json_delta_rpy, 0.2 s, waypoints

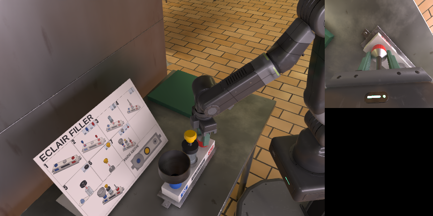R 473 -64 927, 0 0 -100, -20 98 0, 41. Camera 625 575 1668, -2 -74 -67, -99 8 -7

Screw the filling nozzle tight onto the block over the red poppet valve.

{"arm": {"position": {"x": -0.5, "y": -1.4, "z": -0.4}, "rotation": {"roll": 0.0, "pitch": 0.0, "yaw": -28.4}, "grip": 0.32}}
